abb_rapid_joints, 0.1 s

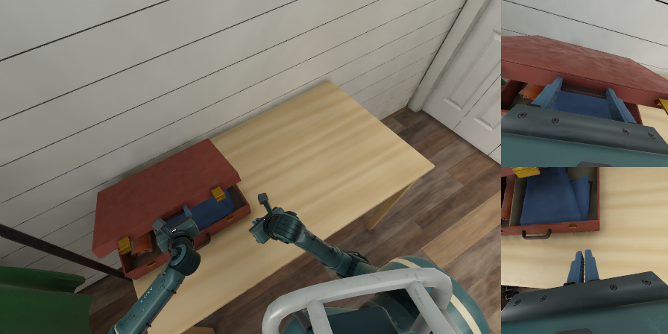R joints 20 3 -32 126 4 -107 24, 437 -55 193, 54 18 -82, 23 -97 -5, 5. L joints 60 46 -71 117 12 -74 74, 571 175 249, 88 2 -48, 3 -100 0, 80. Torso joints 461. Base. Camera 144 47 1006, 51 -19 -84, -48 -87 -9
T_ROB_R: MoveAbsJ [19.7,3.4,-32.2,125.6,4.2,-106.5,23.9], vmax, fine, tool0;
T_ROB_R: g_MoveTo 4.7;
T_ROB_L: MoveAbsJ [59.7,45.6,-71.2,116.7,11.9,-74.0,73.8], vmax, fine, tool0;
T_ROB_L: g_MoveTo 80.0;
Set_torso [461.1];
Set_base [0.0,0.0,0.0];

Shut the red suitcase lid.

T_ROB_R: MoveAbsJ [21.2,0.3,-35.4,122.4,-1.1,-109.4,27.9], vmax, fine, tool0;
T_ROB_R: g_MoveTo 7.3;
T_ROB_L: MoveAbsJ [56.9,46.3,-72.3,117.3,9.0,-73.1,75.6], vmax, fine, tool0;
T_ROB_L: g_MoveTo 60.9;
Set_base [0.1,0.0,0.0];
